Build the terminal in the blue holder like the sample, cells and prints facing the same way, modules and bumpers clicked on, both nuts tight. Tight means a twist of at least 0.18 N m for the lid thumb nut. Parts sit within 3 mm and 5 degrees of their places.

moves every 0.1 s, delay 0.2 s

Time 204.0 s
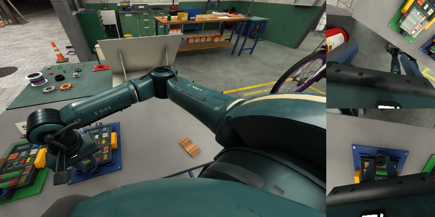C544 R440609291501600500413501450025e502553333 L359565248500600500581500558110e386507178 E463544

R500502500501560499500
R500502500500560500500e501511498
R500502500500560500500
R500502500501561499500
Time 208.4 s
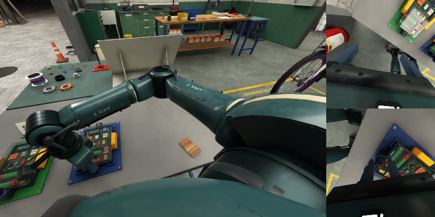C544 R440610290501600501407501535033e502552333 L359565248500600500581500558110e386507178 E463544

R500500500500441500500
R500500500500441501500
R500499500499440500500
R500500500500440500500
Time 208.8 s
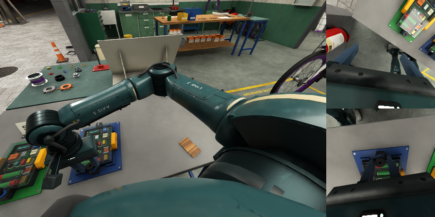C544 R440610290501600500413501451033e501550333 L359565248500600500581500558110e386507178 E463544

R499500500500440500500
R500500500500440500500
R500500500499444500467
R500500500500464500500
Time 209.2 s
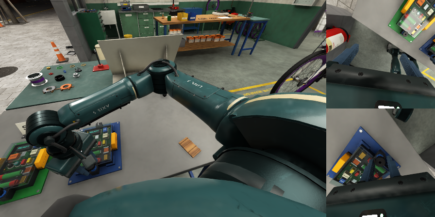C544 R440610290501600500483501401033e501548333 L359565248500600500581500558110e386507178 E463544

R500500500500487500500
hold
R500500500500504500500
R500500500500525500500
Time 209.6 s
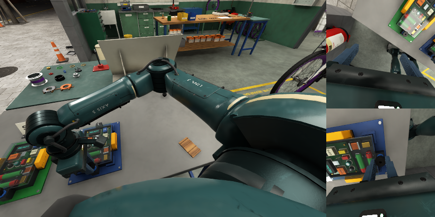C544 R440610290501600500537500407025e501547333 L359565248500600500581500558110e386507178 E463544

R500500500500547500500
R500501500500558500500
R500501500500560500500
R500501500501561500500
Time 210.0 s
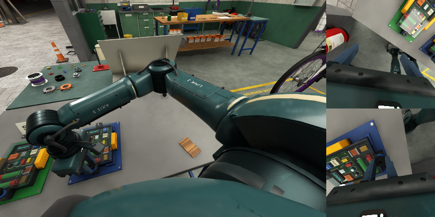C544 R440610290501600500502500400025e501548333 L359565248500600500581500558110e386507178 E463544

R500501499501561499500
R500501499500561499500
R500501499501561500500
R500501499501560500500
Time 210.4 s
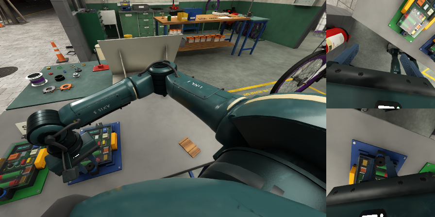C544 R440610290501600500424501435025e502549333 L359565248500600500581500558110e386507178 E463544

R500501499500560499500
R499501499500560499500e501510499
R499501499500561500500
R499501499500560500500
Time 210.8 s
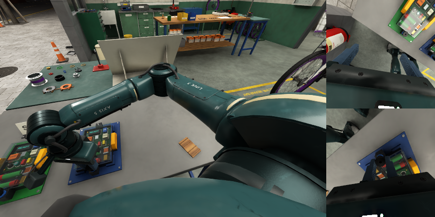C544 R440610290501600500402501519025e502551333 L359565248500600500581500558110e386507178 E463544

R499502499500560500500
R499502500500561500500
R498502500500561500500
R498502500500561500500
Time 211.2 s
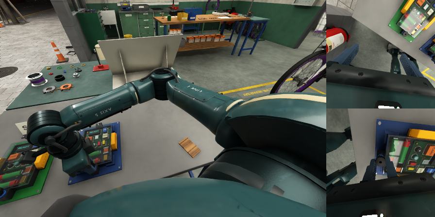C544 R440610290501600500453500588025e502555333 L359565248500600500581500558110e386507178 E463544

R498502500501561500500
R498502501501560500500
R499502501500560500500
R499502501501560500500
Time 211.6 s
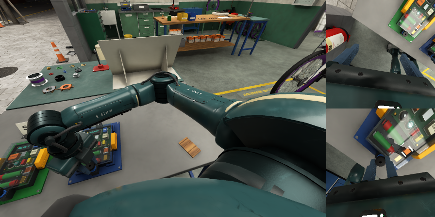C544 R440610290501600500540500592025e502558332 L359565248500600500581500558110e386507178 E463544

R499502502501561499500
R499503502501561499500
R499503502501561499500
R500503502501560499500
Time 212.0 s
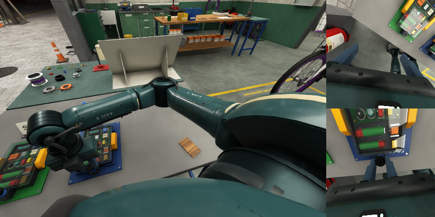C544 R440610290501600500596499528025e503561331 L359565248500600500581500558110e386507178 E463544

R500503502501556499500
R501503502501536499500
R501503501500514499500
hold
